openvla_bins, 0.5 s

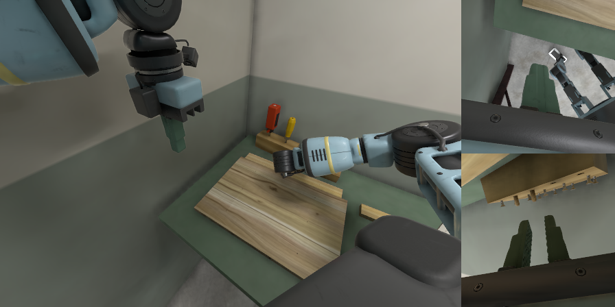R 353 28 664, 85 0 52, -42 -60 69, 18. L -99 -18 318, 0 77 64, 84 35 -42, 0. Base. Head -25 40. Camera 532, 0 -76 -64

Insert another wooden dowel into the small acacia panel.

139 139 144 128 128 128 41 128 128 128 128 128 128 0 128 128 128 128 128
